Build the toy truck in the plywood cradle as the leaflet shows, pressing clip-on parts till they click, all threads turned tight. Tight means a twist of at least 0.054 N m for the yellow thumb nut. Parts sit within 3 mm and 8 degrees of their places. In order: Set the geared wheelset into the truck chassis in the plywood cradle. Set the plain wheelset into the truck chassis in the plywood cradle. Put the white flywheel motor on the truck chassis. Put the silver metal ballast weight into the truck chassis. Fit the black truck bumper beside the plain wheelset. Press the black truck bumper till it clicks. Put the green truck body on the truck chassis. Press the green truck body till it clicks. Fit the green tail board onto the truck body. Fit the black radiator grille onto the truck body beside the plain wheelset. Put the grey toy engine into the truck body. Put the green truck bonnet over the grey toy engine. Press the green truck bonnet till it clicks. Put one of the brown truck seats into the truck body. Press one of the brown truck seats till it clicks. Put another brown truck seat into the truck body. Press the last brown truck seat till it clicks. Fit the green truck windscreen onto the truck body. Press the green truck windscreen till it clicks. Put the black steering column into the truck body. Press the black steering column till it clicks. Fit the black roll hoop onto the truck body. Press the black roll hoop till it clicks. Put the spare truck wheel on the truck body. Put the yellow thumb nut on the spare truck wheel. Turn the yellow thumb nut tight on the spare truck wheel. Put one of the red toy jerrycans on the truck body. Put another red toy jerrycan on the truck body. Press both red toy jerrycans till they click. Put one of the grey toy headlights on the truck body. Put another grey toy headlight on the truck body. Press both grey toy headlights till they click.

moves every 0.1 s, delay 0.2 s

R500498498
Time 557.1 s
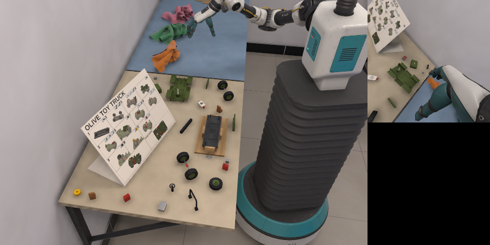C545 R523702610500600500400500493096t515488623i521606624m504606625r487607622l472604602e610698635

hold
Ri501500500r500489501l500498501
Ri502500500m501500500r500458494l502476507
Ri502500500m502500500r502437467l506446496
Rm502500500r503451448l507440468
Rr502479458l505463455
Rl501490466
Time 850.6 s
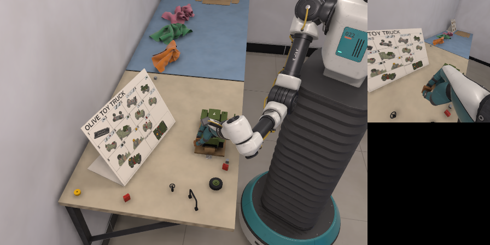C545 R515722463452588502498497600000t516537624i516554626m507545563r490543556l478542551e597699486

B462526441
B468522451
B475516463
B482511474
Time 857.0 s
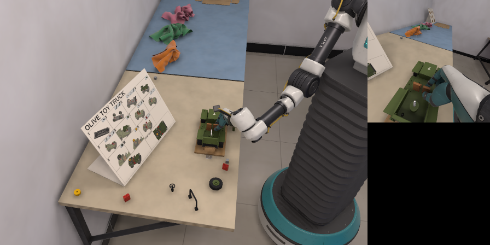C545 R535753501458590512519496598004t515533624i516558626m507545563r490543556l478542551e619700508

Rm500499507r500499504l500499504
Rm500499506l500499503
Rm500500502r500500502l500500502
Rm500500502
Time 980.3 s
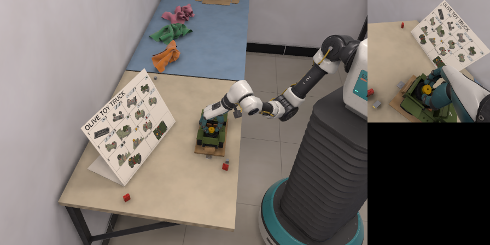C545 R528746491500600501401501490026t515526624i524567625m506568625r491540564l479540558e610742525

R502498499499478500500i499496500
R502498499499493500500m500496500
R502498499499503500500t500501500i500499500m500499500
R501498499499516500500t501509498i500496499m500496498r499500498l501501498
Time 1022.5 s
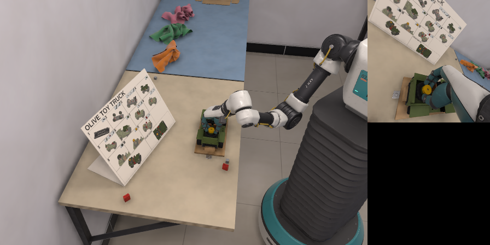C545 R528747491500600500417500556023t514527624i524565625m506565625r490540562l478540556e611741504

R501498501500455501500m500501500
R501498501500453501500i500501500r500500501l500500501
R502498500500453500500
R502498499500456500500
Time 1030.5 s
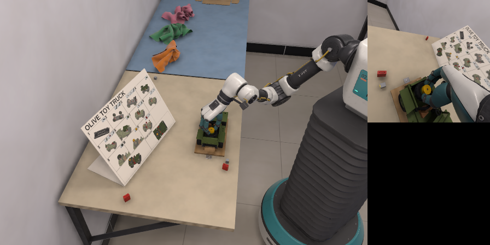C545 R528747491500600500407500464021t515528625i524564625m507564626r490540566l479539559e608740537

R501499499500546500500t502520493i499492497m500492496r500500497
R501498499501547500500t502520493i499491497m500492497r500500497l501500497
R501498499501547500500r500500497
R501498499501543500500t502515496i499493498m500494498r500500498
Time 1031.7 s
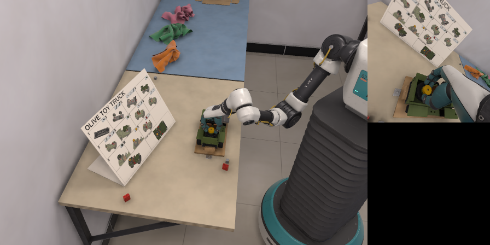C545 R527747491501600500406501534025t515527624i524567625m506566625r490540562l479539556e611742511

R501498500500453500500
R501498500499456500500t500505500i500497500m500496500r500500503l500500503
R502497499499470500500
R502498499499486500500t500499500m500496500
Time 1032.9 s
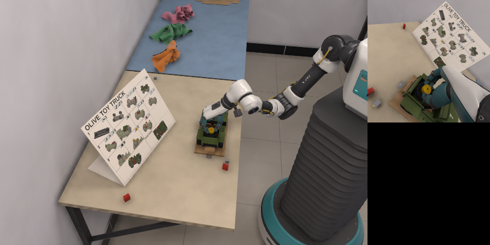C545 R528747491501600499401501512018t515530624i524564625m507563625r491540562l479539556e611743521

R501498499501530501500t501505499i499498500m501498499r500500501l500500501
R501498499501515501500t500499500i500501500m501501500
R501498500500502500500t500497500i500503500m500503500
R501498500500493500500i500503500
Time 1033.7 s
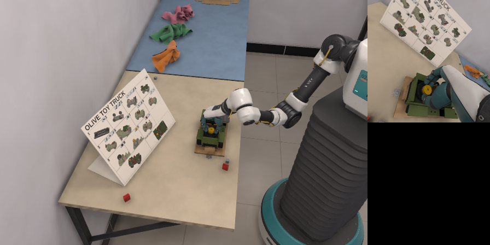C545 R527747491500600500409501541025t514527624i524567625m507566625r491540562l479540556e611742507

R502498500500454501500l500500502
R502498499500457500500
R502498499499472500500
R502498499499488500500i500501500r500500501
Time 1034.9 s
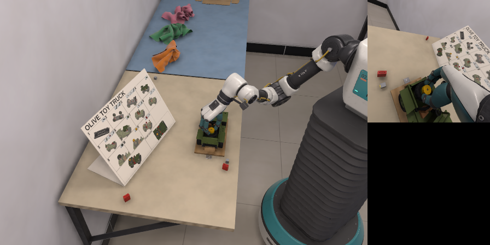C545 R527747491500600500408500460022t515528625i524565625m507564625r490540566l478539560e608739538

R500498499500527500500t502518495i499493498m499493497r500500497
R500498499500537500500t502520494i499491497m499492496l501500497
R501498499500541500500t502520494m500492497r500500497l501500497
R501498499501541500500i499491498r500500497
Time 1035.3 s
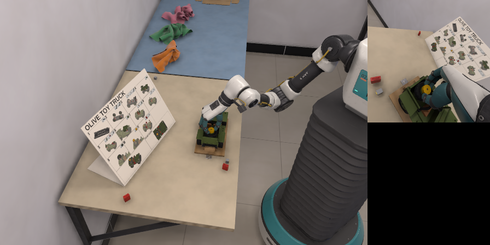C545 R527747492501600499400501490018t514529624i524563625m506562624r490540563l479540557e610742526

R501498499501540500500r500500497l500500498
R501498499501532501500t503510498i499496499m500496499r500500499
R501498500501518501500t501500500i500501500m500499500r500500502l500500501
Rt502498500i500504500m499501499r500500502
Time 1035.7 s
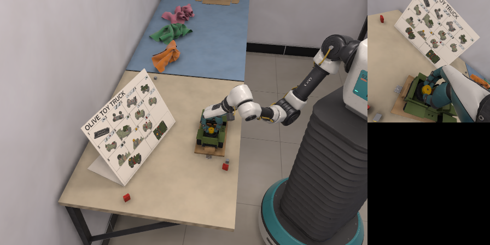C545 R527747491501600499407501537018t511530624i524562625m506563625r490540560l479540555e611742512

R501498500500499500500t502497500i500505500m499502499
R501498500500488500500
R501498500500473500500i500501500m500502500
R501498500500463500500
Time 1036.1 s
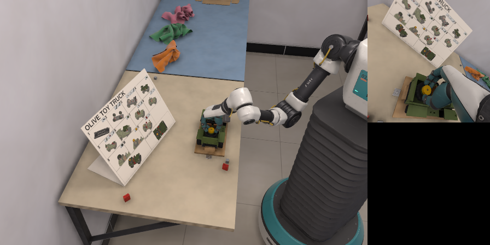C545 R527747491500600500410500544024t512526624i524566625m505565624r490540562l479540556e611742507

R501498500500460500500
R501498500500459500500
R502498499500459500500
R502498499499468500500
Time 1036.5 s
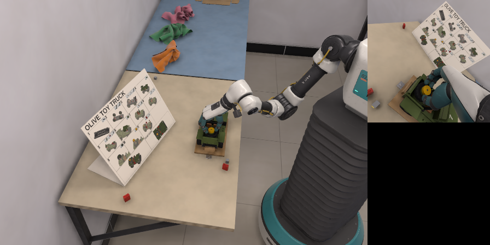C545 R527747491501600500400501496026t513526624i524566625m506566624r490540562l479540556e611743521

R502498499499483500500
Rt501500500m500501500r500500501l500500501
Ri500501500r500500502l500500502
Rm501502501r500500502
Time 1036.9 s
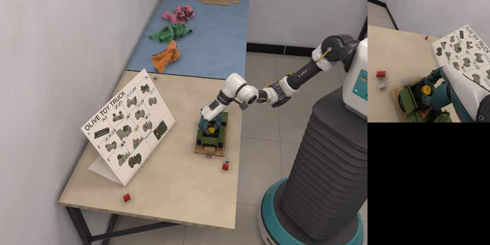C545 R527747491501600500408501461026t513526624i524566625m506566624r490540562l479540556e607739537

Rt501505500i500497500m501497501r500501503l501500503
R501498500499498500500
R502498500t501500500i500496500m500495500
R501498500500501501500t501502500i500501501m500499500
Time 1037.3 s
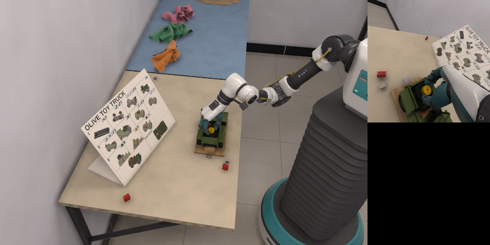C545 R527747491501600500408501461024t514527624i524565625m506566625r490540565l479539559e607739538

R501499500500507501500t501509497i499498499m500497498r500500499l500500499
R501499499500520500500t502517495i498494498m499494497r500500497l500500497
R501498499500532500500t502521493i498492497m499492496
R501498498500539500500t502519494r500500497l501500497
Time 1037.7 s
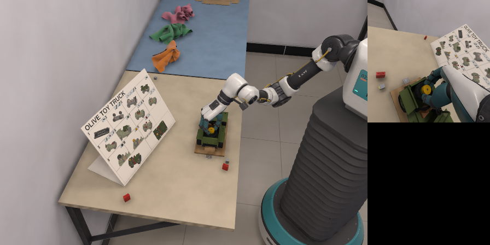C545 R528747492500600499406500466020t514529624i524564625m506564625r490541565l479540559e608739538

R501498499501541500500t504518495i499492498m500492497r500500497
R501498500501541500500t506518495i499493498r500500497l501500498
R501497500501538500500t506514497i499495499m500494498
R501497501501526500500t503505499i499499499m500497499r500500501l500500501
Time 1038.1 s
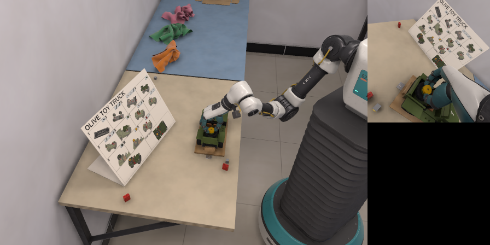C545 R528747491500600499402500518017t510531623i524562625m506563625r490540561l479540556e611743519

R501498500501513500500t502499500i499502500m500501500
R501498499501502501500t502497500i500503500m500503500
R501498499500494500500
R501498499500480500500
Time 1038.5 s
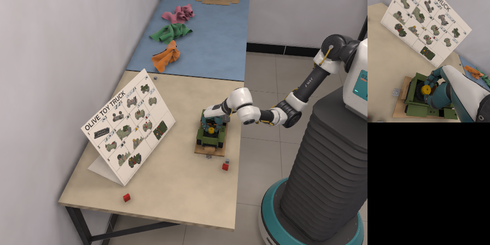C545 R528747491500600500411500546021t509528624i523565625m506564625r490540562l479540556e611742507

R501498500500467500500i500499500
R501498501500460500500i500499500
R501498501500459500500
R502498500499460500500
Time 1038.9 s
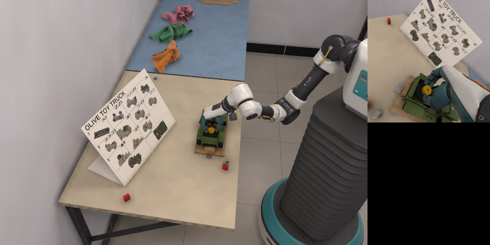C545 R527747491500600500401500517023t511527624i524565625m506566625r490540562l479540556e612743514

R502498499499463500500
R502498499499475500500
hold
hold
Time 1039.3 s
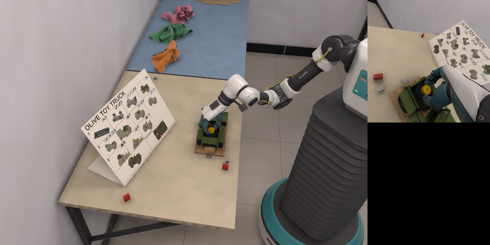C545 R527747492500600500406500465023t511527624i524565625m506566625r490540562l479540556e608740534

hold
hold
R501498500500498501500t504504501i500497501m500496501r500500504l500499503
R501498500501497501500
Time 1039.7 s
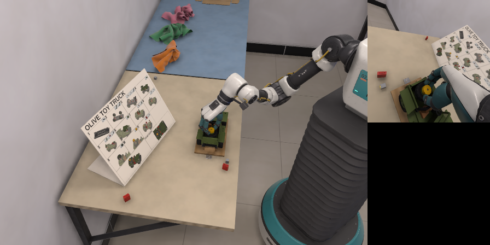C545 R528747491500600500408500461023t511527624i524565625m506566625r490540562l479540556e608739538

R501498500501500500500t504500500i500499500m500499500
R501499499500507500500t502507498i499497498m500499498r499500500
R501499499500520500500t502514495i499494497m500495497r500500497l500501498
R501498499500532500500t501514496l501500497
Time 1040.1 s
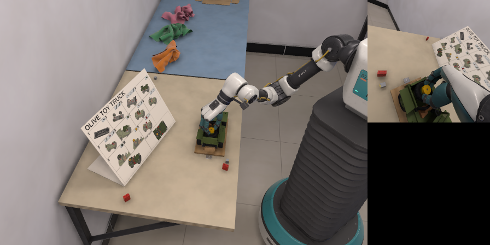C545 R527747492500600500408500460021t514528624i524564626m506564625r490540566l479539559e608739539

R501498499500539500500t503514496i499494498m500495498r500500497l501501497
R501498499501541500500t505516496i499493498m500494498r500500497l501501497
R501497499501541500500t507517495i499492498m500493498r500500497
R501497499501538500500t506513497i499494499m499495498
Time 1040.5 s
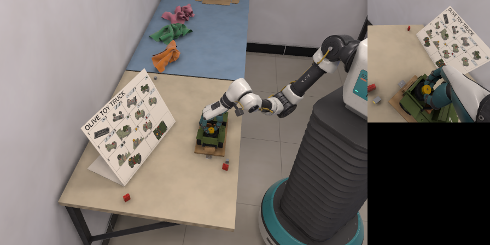C545 R528747492500600499400500503018t509530623i524563624m506563624r490540562l479540556e611743524

R501498500501526501500t503504499i499499500m500498499r500500501l500500501
R501498500501513501500t501498500i499502500m500500499
R501498499500502500500t502497500i500503500m500503500
R501498499500494500500r500500501
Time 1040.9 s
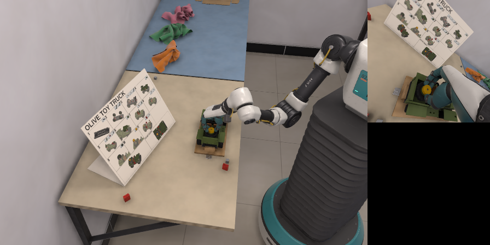C545 R528747491500600500411500545018t508530623i524563625m506563624r490540561l479540555e611742508

R501498500500481500500t501499500
R501498500500468500500
R501498501500461500500
R501498500500459500500
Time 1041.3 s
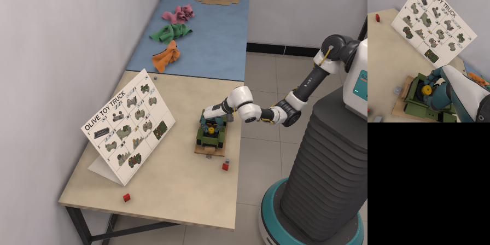C545 R527747491500600500405500530023t509527623i524565625m506566624r491540562l479540556e612742510

R502498500500459500500
R502498499499462500500
R502498499499476500500
R502497499499489500500t502499500i500501500m500501500r500500501l500500501
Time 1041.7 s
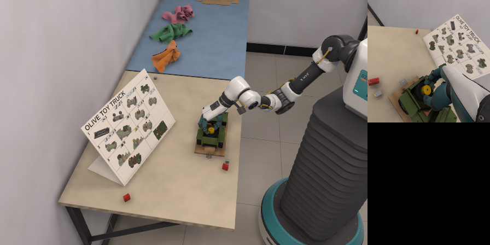C545 R527747491500600501403500475024t509527623i524565625m506566624r491540562l479540556e610742529

R502498499
Rt502499501r500500502l500500501
Rt503499501i499501500l500500502
R501494500m500501501r500500502l500499502
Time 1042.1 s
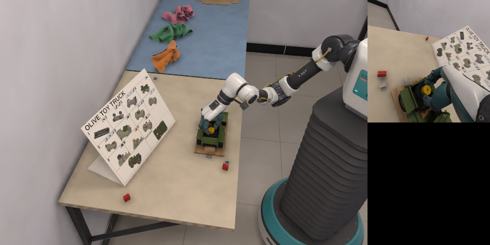C545 R528747491500600500408500460025t511526623i524566625m506567624r491540563l479540557e608739538

R501487500t503500500i500501500
R501481499
R501480499t501500500i500501500l500500501
R501484500r499500501
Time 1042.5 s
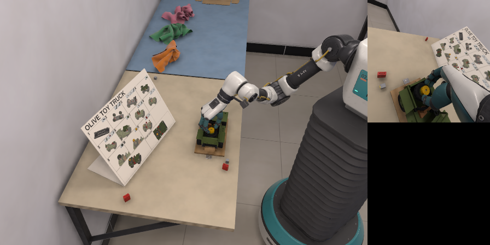C545 R528743491500600500408500460027t514526624i524567625m506568625r491540565l479539559e606738538

R501490500
hold
hold
hold
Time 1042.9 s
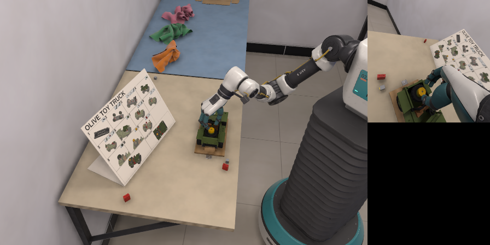C545 R527739491500600500408500460028t515525624i524568625m506568625r490540566l478539560e604737538

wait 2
Rt500496501i499506502m500497498
Rt500485502i498518503m499484486
Rt500472501i494529500m499478470
Rt500469498i493529497m500482459
Rt501477497m501492467
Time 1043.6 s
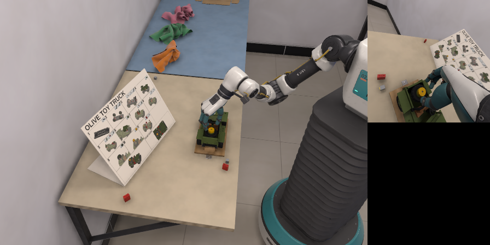C545 R527739491500600500408500460044t514510626i521587628m505551609r490540566l478539560e604737538

Rm501498484
Ri499502499m500499494
Rm500500497
hold
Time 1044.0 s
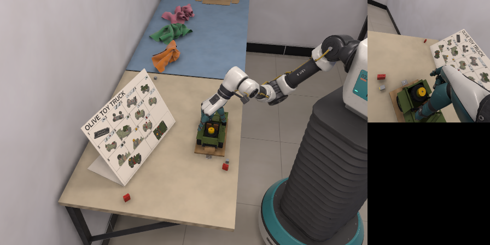C545 R527739491500600500408500460071t515488623i516605624m506543577r490540566l478539560e604737538

Rt500504501i500497501
R500498496500503501500t500517502i500482502
R499498491500507501500
R498498484500513500500t500512500i500487500
R497498479500517500500t499509500i499489500
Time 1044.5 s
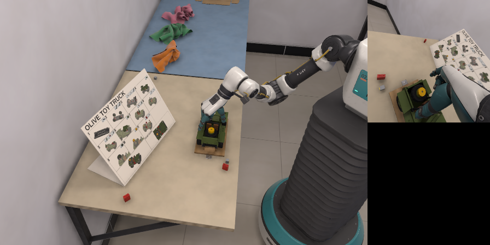C545 R527739491500600500408500461062t516494624i515598625m506543575r490540566l478539560e604737537

R496498475501519500500t499511500i499488500
R496499474501520500500t500512500i500489500
R496498475501520500500t500510500i500495500
R496498476500520500500t500500499i500496499m500500499
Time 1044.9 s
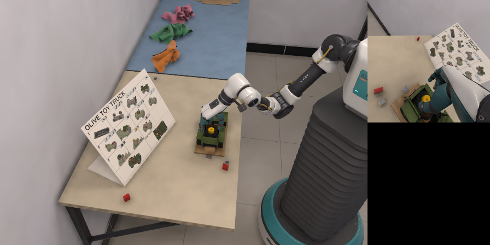C545 R525739482500600500401500485033t515512625i515578626m506543575r490540566l478539560e606739510

R497498480500517501500t500498500i500498500
R498498484501513501500t500502500i500496500
R499498491501508501500t501512498i501490498m500500498r500501498l501500498
R500498495t500501500i500499500m500500501r501500500l501500500
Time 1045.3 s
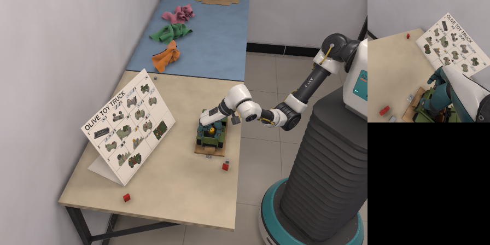C545 R523739474500600500400500509027t515516624i515573625m506543574r490540566l478539560e607737497

Rt500500501i500504500
Rt499497501r500500501l500500501
hold
hold
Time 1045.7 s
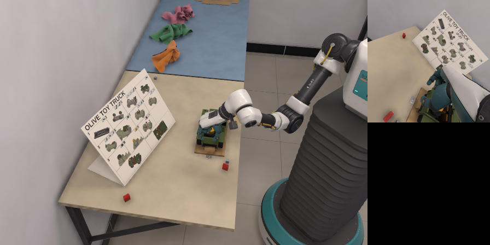C545 R522739472500600501401500516022t515520624i515571625m506543574r491540566l479539559e608735493

hold
R502498500
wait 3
B497498502
B491493508
R502498501 B482486517
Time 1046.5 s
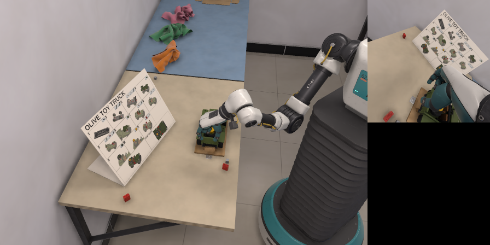C545 R522739472500600501401500515023t515520625i515573625m506543574r490540566l479539560e608736493

B474480524
B468475530
B464472533
B462470535
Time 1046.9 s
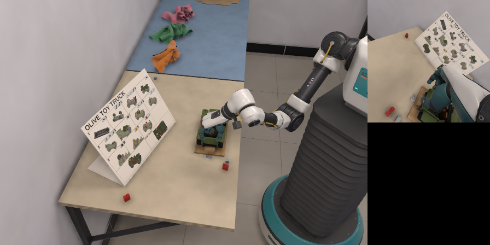C545 R526740472500600501401500511023t515520625i515573625m506543574r490540566l479539560e610736498

B461469536
B463471535
B466474532
B472478526
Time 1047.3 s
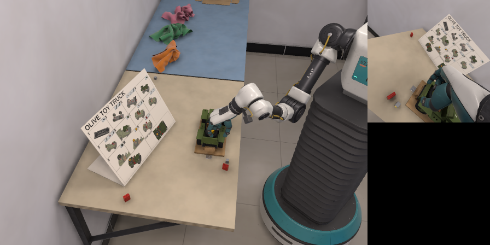C545 R534739477500600501400500501023t515520625i515573625m506543574r490540566l479539560e615736510

B479484519
B488491512
hold
hold
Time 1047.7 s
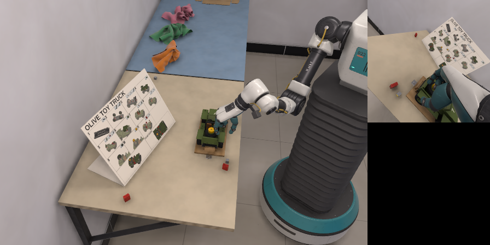C545 R540739481499600500400499493023t515520625i515573625m506543574r490540566l479539560e619736520

hold
hold
hold
hold
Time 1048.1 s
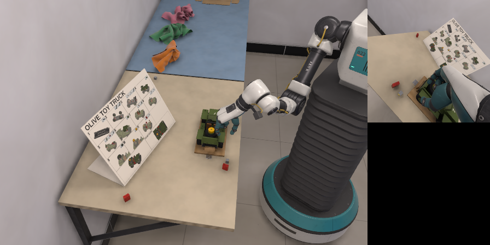C545 R540740479499600501400500492023t515520625i515573625m506543574r490540566l479539560e619736520

hold
hold
R501502494500504500500
R501507489500509500500
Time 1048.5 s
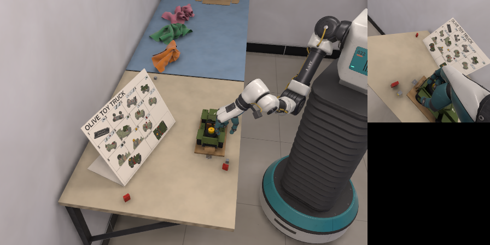C545 R540739480500600501400500493023t515520625i515573625m506543574r490540566l479539560e618736520

R502513482500514500500
R502517478500518500500
R502518475500520500500
R501519474500520500500
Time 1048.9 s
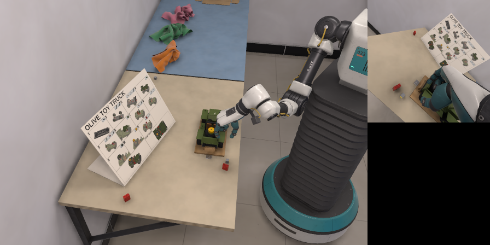C545 R540744474500600501400500507023t515520625i515574625m506543574r490540566l479539560e621733514

R501519475500520501500
R501517477499519501500
R502514481499516500500
R501510486500512500500
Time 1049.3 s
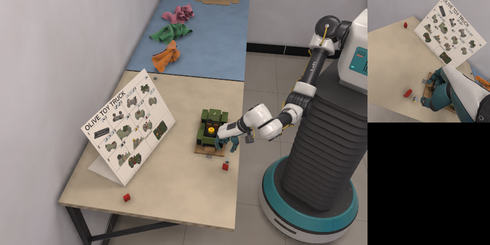C545 R540752464500600501406500534023t515520625i515574625m506543574r490540566l479539560e621726505

R501505493500507500500
hold
R502498500
hold
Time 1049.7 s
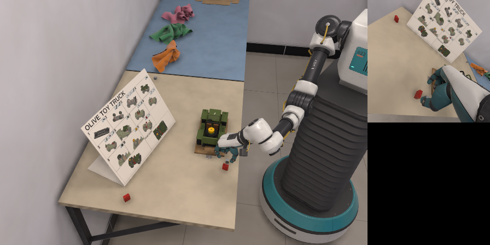C545 R540756459500600500412500548023t515520625i515574625m506543574r490540566l479539560e619722502

hold
R503506500500499500500
R505514500500498500500
R505519500
